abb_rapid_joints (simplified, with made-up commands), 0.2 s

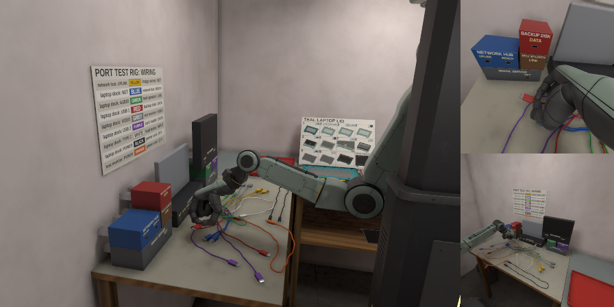R joints -82 14 93 14 -70 21, 75 603 60, -42 7 -90, 34 94 -9, 0, tips 22 46 129, 26 64 131, 8 54 76, -13 51 68. Torso joints 677. Base. Camera -743 310 545, 94 23 -27, 24 -97 1
MoveAbsJ [-81.8,13.8,93.4,13.6,-70.2,20.8], v10, fine, tool0;
g_MoveTo 0.0;
Set_thumb [22.3,45.7,128.6];
Set_index [25.8,63.8,130.9];
Set_middle [8.2,54.4,75.7];
Set_ring [-13.4,51.3,67.8];
Set_torso [677.0];
Set_base [0.0,0.0,0.0];

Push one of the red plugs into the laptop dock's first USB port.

MoveAbsJ [-81.5,13.0,94.9,4.3,-69.3,34.7], v200, fine, tool0;
Set_thumb [23.3,55.1,124.1];
Set_index [26.7,54.3,125.4];
Set_middle [8.2,54.5,75.6];
Set_ring [-13.3,50.5,68.2];
